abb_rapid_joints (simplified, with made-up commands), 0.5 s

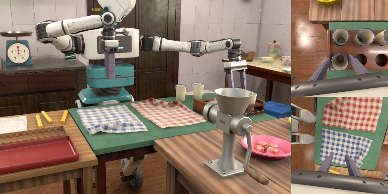R joints 107 31 -86 94 -74 102 -24, 451 -123 962, 0 0 -100, 100 0 0, 50. L joints 75 62 -60 63 74 -88 8, 565 545 844, 23 4 -97, 18 -98 0, 80. Torso joints 246. Base. Camera 1796 -519 1240, -89 38 -26, 39 92 1
T_ROB_R: MoveAbsJ [107.2,30.6,-85.5,94.1,-73.9,102.0,-24.0], v10, fine, tool0;
T_ROB_R: g_MoveTo 50.0;
T_ROB_L: MoveAbsJ [75.5,61.5,-60.3,63.0,73.9,-88.1,8.4], v10, fine, tool0;
T_ROB_L: g_MoveTo 79.9;
Set_torso [245.9];
Set_base [0.0,0.0,0.0];

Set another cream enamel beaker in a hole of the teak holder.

T_ROB_L: MoveAbsJ [78.9,61.0,-59.4,62.4,73.2,-92.1,7.9], v30, fine, tool0;
T_ROB_L: g_MoveTo 80.4;
